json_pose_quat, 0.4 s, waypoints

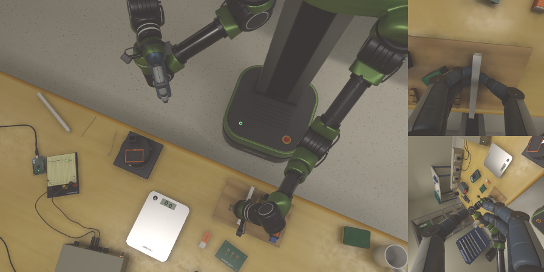R 501 -332 1256, 62 44 -65, -54 -37 -76, 25, tips 0 -22 145, 12 21 147, -12 21 147. L 674 -1 793, 0 0 -100, -4 -100 0, 6, tips 0 11 144, 12 -12 146, -12 -12 146. Base. Camera 813 -95 2130, -26 -10 -96, -36 93 0
{"right": {"position": [0.501, -0.332, 1.256], "rotation": [0.373, -0.804, 0.422, -0.191], "gripper": 0.025, "thumb": [0.000, -0.022, 0.145], "index": [0.012, 0.021, 0.147], "middle": [-0.012, 0.021, 0.147]}, "left": {"position": [0.674, -0.001, 0.793], "rotation": [0.001, -1.000, 0.021, 0.000], "gripper": 0.006, "thumb": [0.000, 0.011, 0.144], "index": [0.012, -0.012, 0.146], "middle": [-0.012, -0.012, 0.146]}, "base": [0.000, 0.000, 0.000]}

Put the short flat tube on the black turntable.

{"right": {"gripper": 0.026}, "left": {"position": [0.674, -0.001, 0.834], "gripper": 0.000, "thumb": [0.000, -0.016, 0.127], "index": [0.012, 0.012, 0.134], "middle": [-0.012, 0.012, 0.134]}}
